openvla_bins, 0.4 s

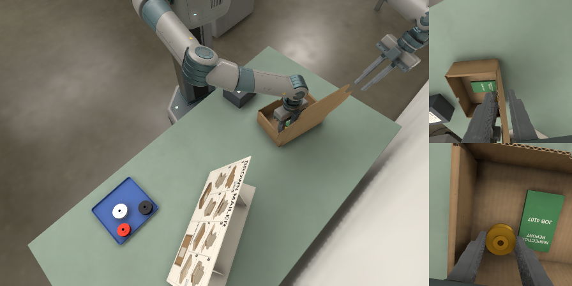R 304 -49 1113, 10 54 83, 85 -48 21, 47. L 539 -215 954, -41 56 72, 52 79 -32, 24. Base. Camera 1000, -5 -47 -88

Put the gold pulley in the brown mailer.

127 128 128 128 128 128 77 128 128 128 128 128 128 48 128 128 128
